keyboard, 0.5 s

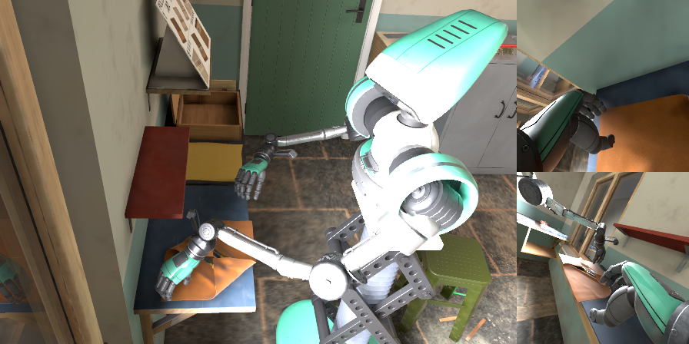R 49 992 1127, -13 79 -60, -48 -58 -66, 55, tips 15 12 124, 21 81 126, 4 82 125, -13 82 122, -28 85 109. L -159 1034 774, 0 100 0, 87 0 49, 46, tips 15 -16 124, 21 -77 125, 4 -78 125, -13 -78 122, -28 -79 109. Base. Camera 1063, 5 62 79, 100 -7 0

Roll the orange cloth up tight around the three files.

L> f17
